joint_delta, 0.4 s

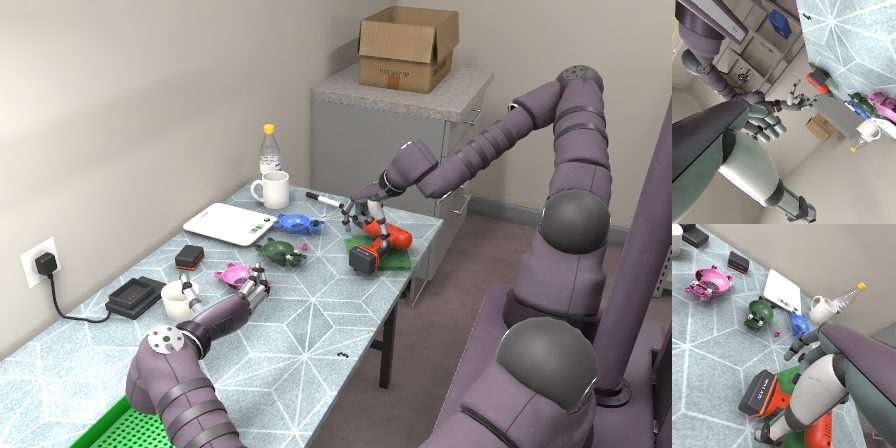R joints -93 -44 -111 141 -132 50 92, 501 -347 798, 0 0 -100, 96 -29 0, 64, tips 15 -13 139, 15 97 141, 6 35 80, -9 32 70, -22 32 62. L joints 68 102 97 104 -36 60 -170, 616 83 907, 62 -77 17, 76 64 13, 102, tips 15 17 139, 21 -100 141, 4 -100 140, -12 -101 136, -28 -103 121. Torso joints 450. Camera 85 770 1505, 35 -79 -50, -91 -42 2

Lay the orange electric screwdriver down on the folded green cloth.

R642622699541668439446500i500500500m500500500r500500499l500500500 L500500500500500500500499t500499500m500500500r500500500l500501500
